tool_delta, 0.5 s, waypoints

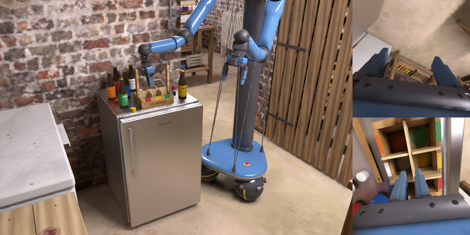R -166 654 1805, 12 99 6, 45 0 -89, 19. L 291 533 1520, -17 96 -22, 79 0 -61, 94. Base. Camera 1626, -1 44 90, 100 1 0

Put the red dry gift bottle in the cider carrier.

R463413421501480507525 L500500500501500500500 B500500500
